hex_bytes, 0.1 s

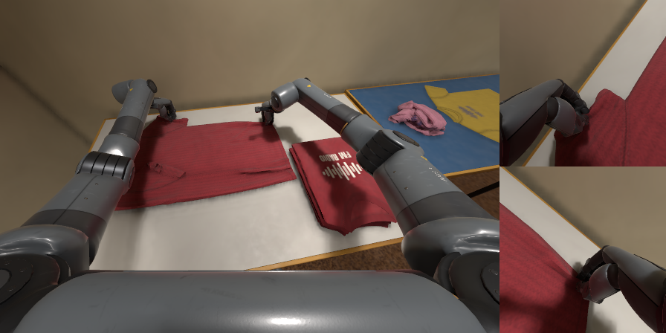R 78 518 618, 0 100 1, -18 -1 98, 0, tips 18 43 121, 24 58 124, 6 59 124, -13 53 121. L -376 518 641, 2 100 1, -26 2 -97, 0, tips 17 -43 121, 25 -58 124, 6 -57 124, -13 -53 121. Base. Head 0 55. Camera 535, 0 82 58, 100 0 0

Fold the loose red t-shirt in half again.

800800800800800800FFF8008008008008008008008008008008008007F87FF7FB800800800FFF8008008007F980F7FF800800800800800800800800800800800
